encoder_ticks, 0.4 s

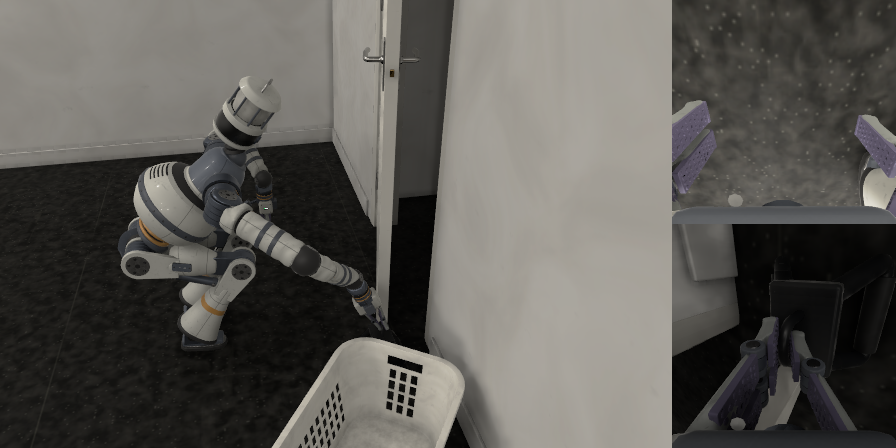R joints 114 38 68 74 -133 -35 158, 619 -262 146, 45 0 -89, -89 0 -45, 10. L joints 145 84 28 135 -134 -54 65, 281 330 214, 0 0 -100, 0 -100 0, 120. Torso joints 13. Camera 183 -1819 1533, 15 84 -52, 98 -18 -1
3346,2481,2816,2886,531,1654,3850,10,3703,3004,2366,3580,528,1433,2786,120,13

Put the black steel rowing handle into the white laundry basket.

3394,2529,2817,2967,538,1616,3845,0,3704,3006,2366,3581,526,1433,2785,120,14
